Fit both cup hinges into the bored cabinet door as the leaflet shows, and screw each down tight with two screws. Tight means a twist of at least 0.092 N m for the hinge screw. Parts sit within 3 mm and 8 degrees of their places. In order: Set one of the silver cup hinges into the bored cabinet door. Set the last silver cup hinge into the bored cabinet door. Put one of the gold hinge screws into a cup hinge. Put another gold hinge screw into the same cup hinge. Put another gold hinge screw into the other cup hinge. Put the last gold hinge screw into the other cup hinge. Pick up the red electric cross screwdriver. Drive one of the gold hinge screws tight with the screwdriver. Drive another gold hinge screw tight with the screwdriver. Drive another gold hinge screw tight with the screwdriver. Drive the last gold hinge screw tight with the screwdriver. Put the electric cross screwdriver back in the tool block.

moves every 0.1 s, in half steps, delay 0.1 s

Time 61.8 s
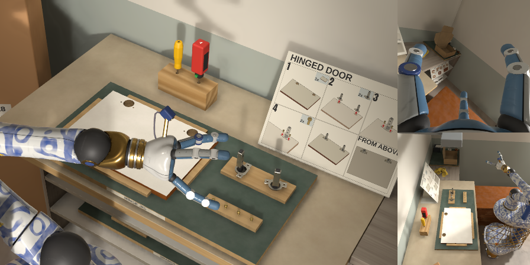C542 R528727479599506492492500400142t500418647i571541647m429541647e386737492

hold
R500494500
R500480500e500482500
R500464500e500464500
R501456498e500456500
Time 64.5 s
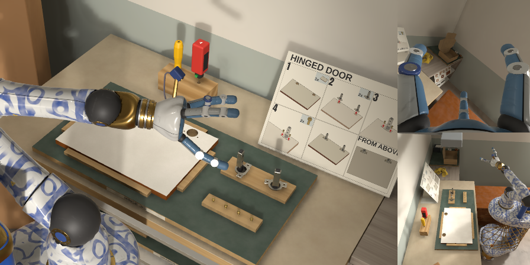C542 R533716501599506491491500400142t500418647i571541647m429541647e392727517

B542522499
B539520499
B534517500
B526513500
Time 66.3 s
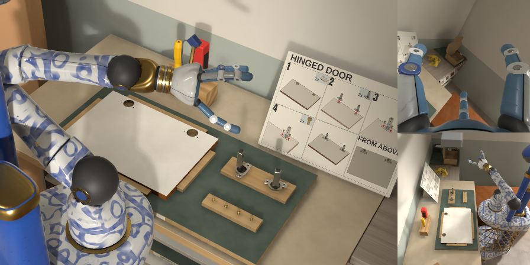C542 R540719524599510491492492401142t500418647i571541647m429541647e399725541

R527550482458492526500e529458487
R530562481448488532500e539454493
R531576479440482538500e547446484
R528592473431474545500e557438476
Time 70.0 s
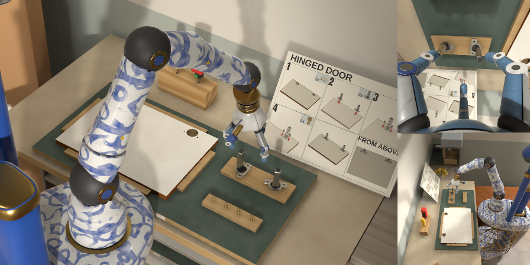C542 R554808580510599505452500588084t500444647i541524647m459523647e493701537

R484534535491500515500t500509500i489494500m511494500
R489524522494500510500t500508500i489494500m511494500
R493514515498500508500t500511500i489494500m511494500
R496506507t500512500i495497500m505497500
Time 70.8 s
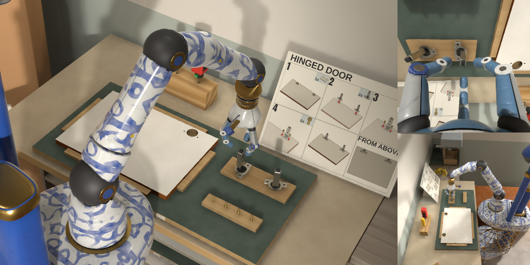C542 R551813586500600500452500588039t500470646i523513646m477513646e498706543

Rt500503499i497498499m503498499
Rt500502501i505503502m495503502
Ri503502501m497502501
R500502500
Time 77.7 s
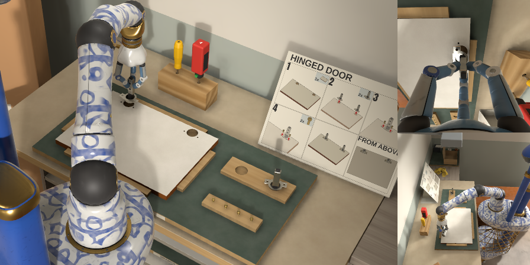C542 R468818654497600501589503546011t500485646i512506646m490506646e456727579

R496514502502500501500
R498510499
hold
hold
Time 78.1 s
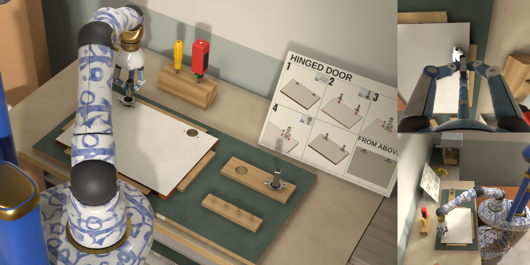C542 R467821654496600501589503546011t500485646i512506646m490506646e456728579

R500500500
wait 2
R502500501
R502504501
R501506498
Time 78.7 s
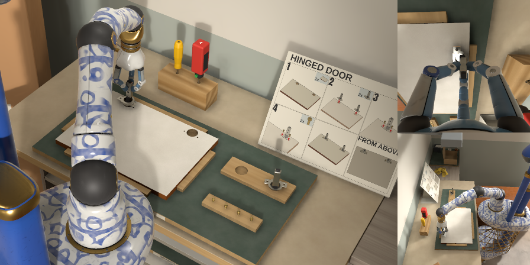C542 R467821655496600501589503546011t500485646i512506646m490506646e456728580

R499506497t501514493i486487489m510493494
R498506499
R500506500
R500506500
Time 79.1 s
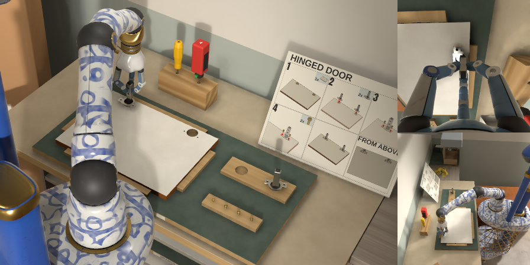C542 R467823654496600501589503546011t500485646i512506646m489506646e456729580

R500506500
R500504500
R500504500
R500504500
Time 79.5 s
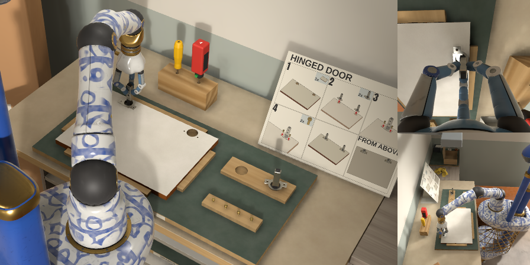C542 R467824654496600501589503546011t500485646i512506646m489506646e456729580

R500504500
R500506500
hold
R500500500
hold
Rt501514493m509494495
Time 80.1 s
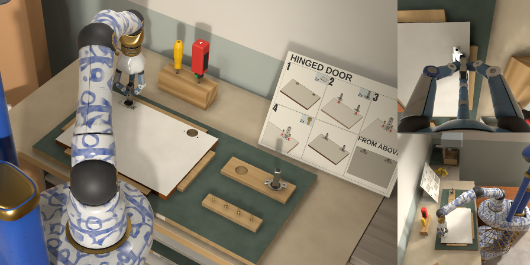C542 R467824654496600501589503546011t500485646i512506646m489506646e456729580

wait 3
Rt501509496i491491494m506496497
Rt500502499i498498499m501499499
Rt500499500i501500500m499500500
Rt500499500i501500500m499501500
Rt500498500i501501500m498501500
Rt500498500i502501500m498501500
Rt500493500i506503500m493504500
Rt500491500i508505500m491505500
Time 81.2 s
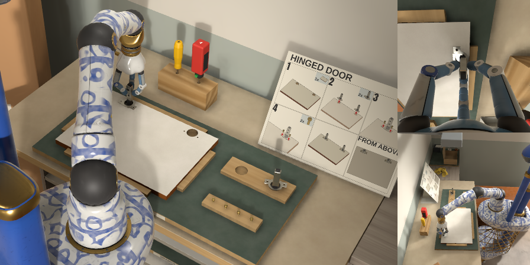C542 R467824654496600501589503546023t500478647i517509646m484509646e456729580

Rt500494500
Rm495503501
hold
hold
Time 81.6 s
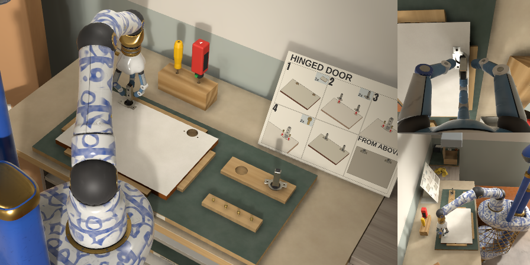C542 R467824654496600501589503546035t500474647i522513646m478512647e456729580

R500496500t500498500i502501500m498502500
R500482500
R500468500i502501500
R504452498
R513446489503502499500
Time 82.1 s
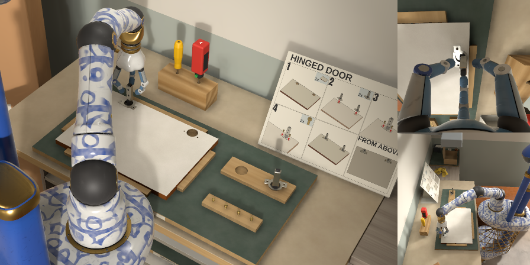C542 R467819654496600502589503546039t500472647i524514646m476514647e456726578

R541458466512508496500
R566472444523514493500
R583478428530516490500
R594482421531516488500
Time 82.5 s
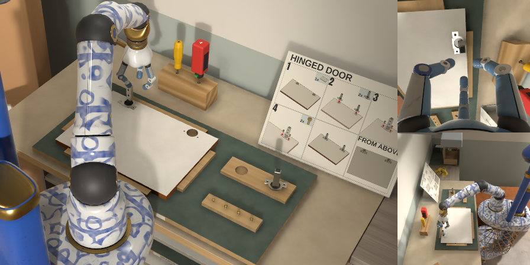C542 R478811646501599515592494539040t500472647i524514646m476514647e458710565

R597486421530516490500
R597490421527516490500
R597492421517518491500
R596494422507518492500
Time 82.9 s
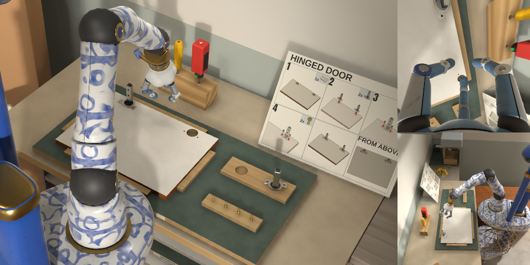C542 R503808627512593536595479522040t500472647i524514646m476514647e466699548

R596498425500518496500
R598498423495520497500
R598500423493520496500
R596502425495520497500
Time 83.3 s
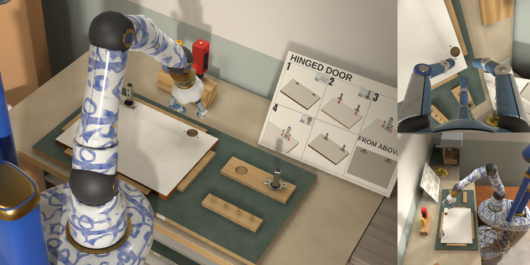C542 R522807612519592533597477510040t500472647i524514646m476514647e472697542

R598504426495520497500
R599506424492518498500
R598508426487518506500
R600510427482518517500
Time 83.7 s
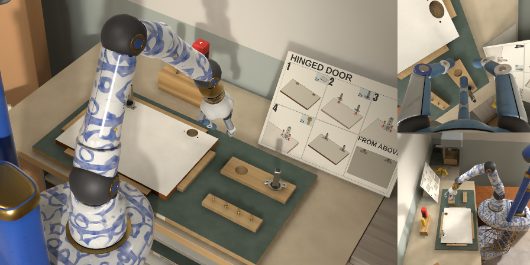C542 R546809593523594524597477496040t500472647i524514646m476514647e480698542

R599512429480516521500
R593512430480514521500e568544534
R581510439483514520500
R569510451485512517500
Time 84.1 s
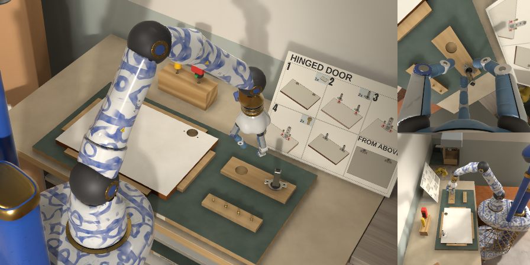C542 R564811579510599510599491488040t500472647i524514646m476514647e495707548

R555510459488508512500
R542508469492506509500
R527504479494506506500
R516502489496504502500
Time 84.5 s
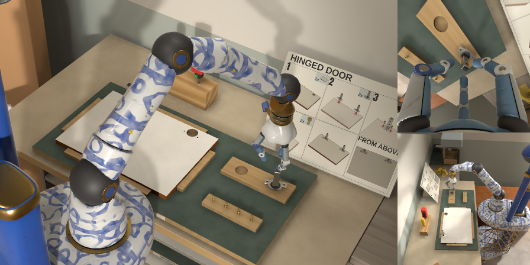C542 R575813570501600501598499482040t500472647i524514646m476514647e505715550

R508502495
R501500498500500500500
hold
hold
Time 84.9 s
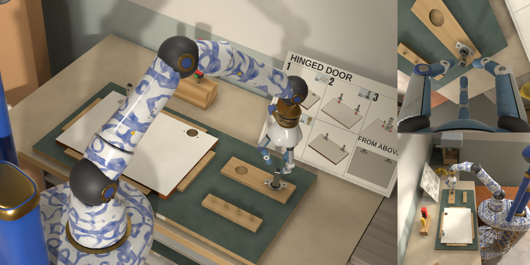C542 R576813569500600500598500481040t500472647i524514646m476514647e505715550

hold
R501510498
R499520497500502500500
R499530497
R499536497500502500500
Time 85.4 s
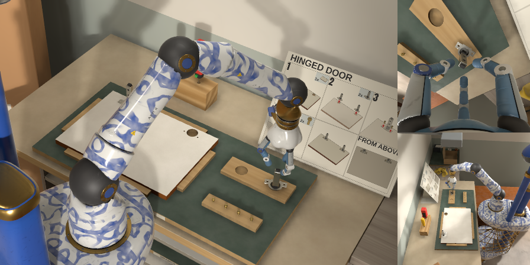C542 R576816569500600500598500480040t500472647i524514646m476514647e507717551

R499534497
R498526499
R500518500
R500512500
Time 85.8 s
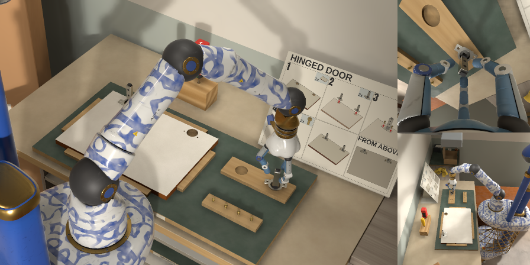C542 R576823569500600500598500480040t500472647i524514646m476514647e508719552

hold
hold
Rt500503500i498499500m502498500
Rt500505500i496498500m504497500
Rt500505500m504497500
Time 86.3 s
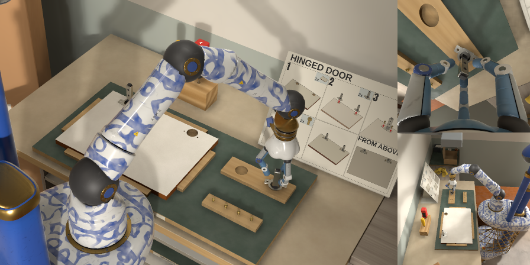C542 R576824569500600500598500480035t500475647i523513646m478513647e509719552

Rt500505500i496498500m505497500
Rt500505500i496498500m505498500
Rt500505500i496498500m505498500
Rt500505500i496497500m505497500
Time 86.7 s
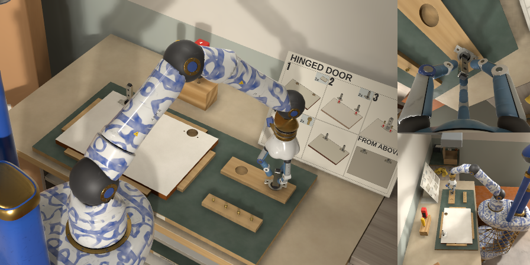C542 R576824569500600500598500480024t500481647i518511647m483510647e509719552

Rt500505500i496497500m505497500
Rt500505500i496497500m505497500
Rt500505500i496498500m503498500
Rt500501500i495498500m500500499
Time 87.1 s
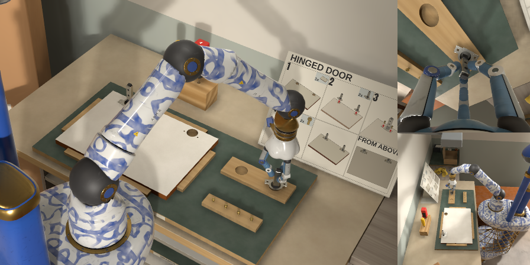C542 R576824568500600500598500480014t500486647i514508647m487508648e509719552

Rt500504498i494497497m508495496
Rt500509495i489494493m514492492
Ri489494493m515492492
Rm513493493
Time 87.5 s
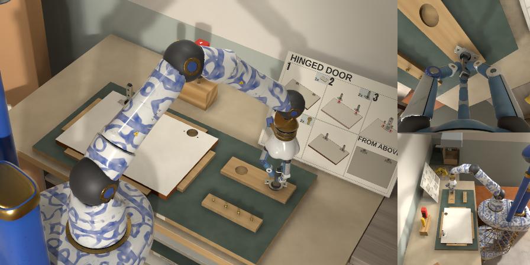C542 R576824569500600500598500480011t500488646i513506646m488507647e509719552

hold
hold
R500494500i489496494
R500488500
R500482500
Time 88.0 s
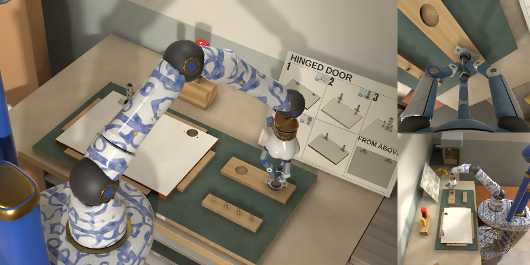C542 R576823568500600500598500480011t500488646i513507646m488507647e508719552

R500478500
R495470504m514493492
R492466509500498500500t500510495i487495493m516492491
R487472513500484500500t500511494i486494492m517491490
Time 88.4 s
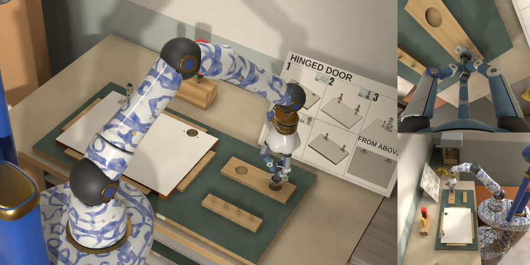C542 R575816570500600500598500482011t500488646i513507646m488507647e506716551

R482480517499468502500i485493492m518491490
R471486529499454502500t500511494
R460490539500444500500i485493491
R452490548500438500500
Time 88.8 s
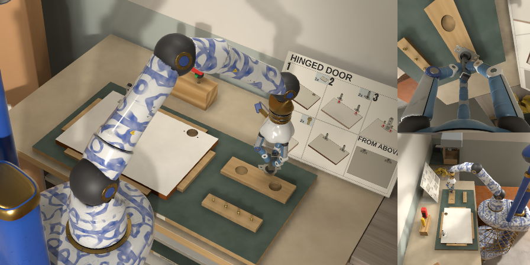C542 R569814576500600500599500513010t500489646i513507646m488507647e502713550

R450488552500434500500
R447490552500432500500
R447492552502432501500
R451494550501432503500
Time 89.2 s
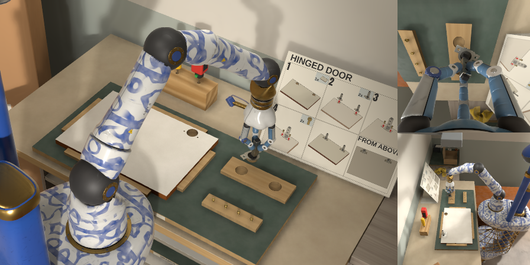C542 R556812589500600500575500566010t500489646i513506646m488507647e497709550

R452496548499432502500i484494491m518491489
R452496548500432500500
R452496548502432501500
R455498548502434501500
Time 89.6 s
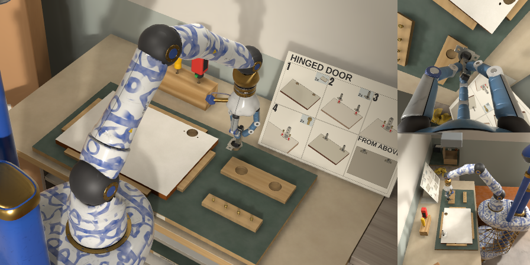C542 R547811598500600500538500593010t500489646i512507646m488507647e494709551

R455500548500434500500e487502513
R453500547500432500500e487504513
R453500547502432501500
R452502548502434501500
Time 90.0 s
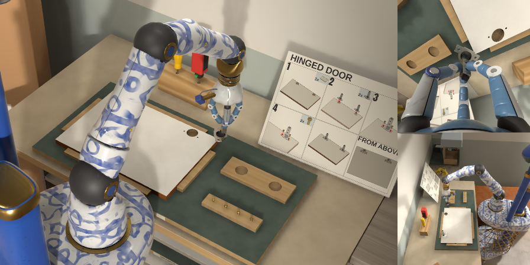C542 R537811609500600500487500599010t500489646i512507646m488507647e492709553

R450504552500432500500
R447504552500434500500
R451504550502436501500
R457504544502444501500
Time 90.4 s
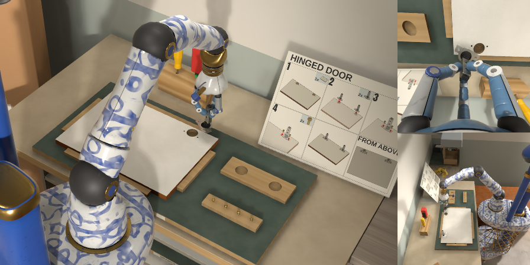C542 R525812621500600500436500576010t500489646i512507646m488507647e491712557

R464504537500452500500i484495492
R469504528500460500500
R477504523502470501500
R485502517502480501500
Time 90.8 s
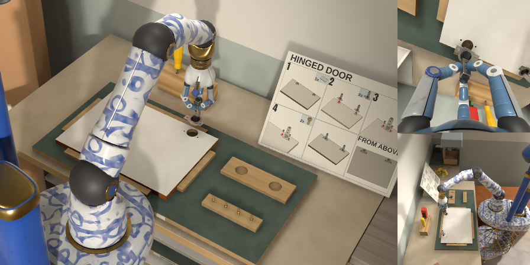C542 R519814627500600500417500556010t500489646i512507646m488507647e491714560

R492500509500488500500
R496498502500494500500
hold
hold
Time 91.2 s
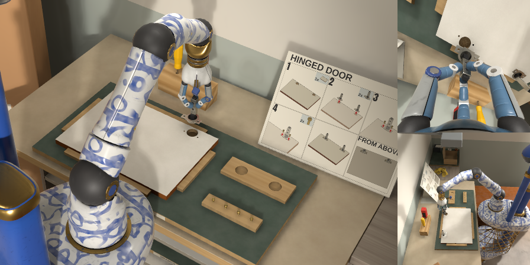C542 R518813628500600500415500552010t500489646i512507646m488507647e491715561

R500500500t499510495m519491488
hold
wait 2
R500502496
R500506488502502501500
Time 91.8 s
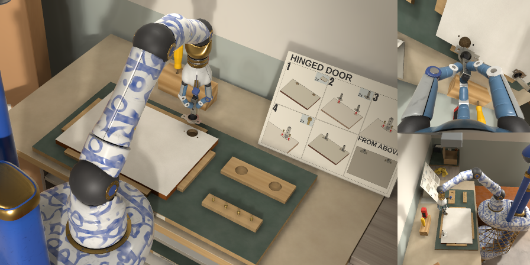C542 R518814628500600500415500552010t500489646i512507646m488507647e491715561

R503510483502504501500
R502512480502506501500
R501514482502506504500
R500516484502504504500
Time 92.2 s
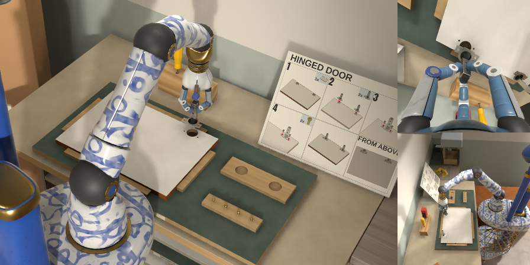C542 R518817624498600502417497556010t500489646i512507646m488507647e492713558

R503516488
R501516494500502500500
R499512497
R498508499t499509496i483495491
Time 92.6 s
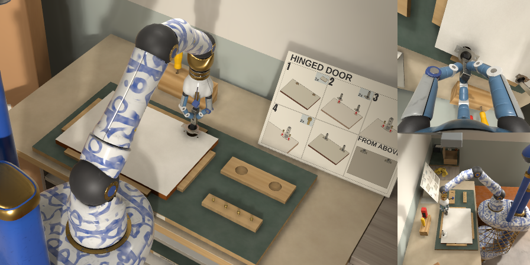C542 R518820623498600502418497557010t500489646i512507646m488507647e493714558

hold
hold
hold
R500500500
R500502500
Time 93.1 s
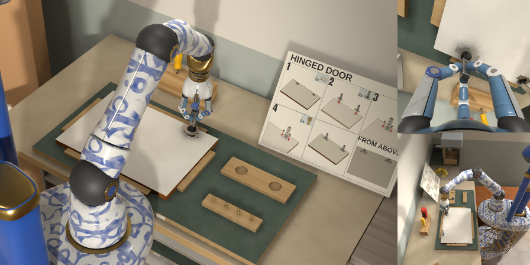C542 R518821622498600502418497557010t500489646i512507646m488507647e493714559

R500504500
R501506498
R501506498
R500510500
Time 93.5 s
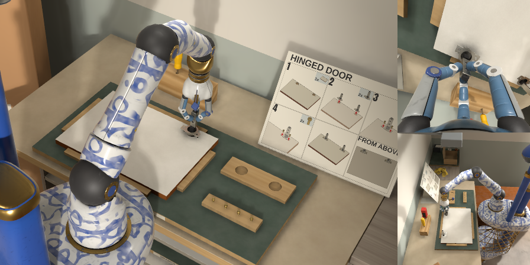C542 R519822622498600502418497557010t500489646i512507646m488507646e493714559

R500500500
R497498501
Rt499509495i484495492m520493489
R500500500
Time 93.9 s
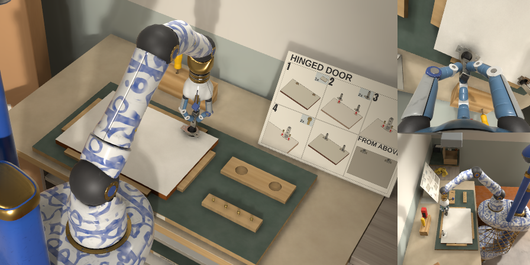C542 R518821622498600502418497557010t500489646i512507645m488507646e493714559

hold
hold
hold
R498492499
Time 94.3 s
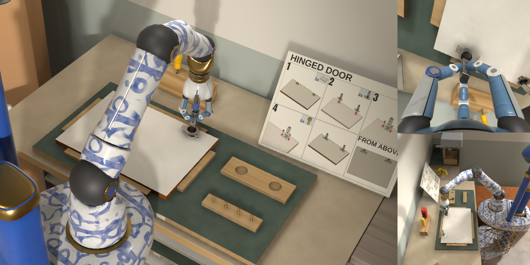C542 R519821622498600502418497557010t500489646i512507646m488507646e493714559

R499484502
R499476509
R501474514
R503478518
